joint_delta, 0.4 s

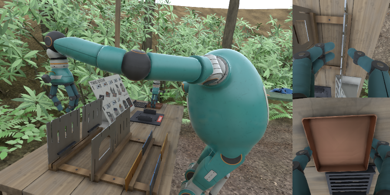R joints 72 73 -71 96 83 -72 -58, 481 -339 23, -1 -1 -100, -14 99 -1, 112, tips 0 -66 146, 12 63 147, -12 63 147. L joints 77 80 -43 60 -94 106 8, 506 545 226, -8 -1 -100, 98 17 -8, 26, tips 0 22 146, 12 -21 146, -12 -21 146. Torso joints 448. Base. Camera -19 989 448, 39 -88 -25, -91 -42 6

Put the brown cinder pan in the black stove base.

R531528525563523450611485t500529502i500475502m500476502 L499500500500500500500501t500500500i500500500m500500500 B500500500
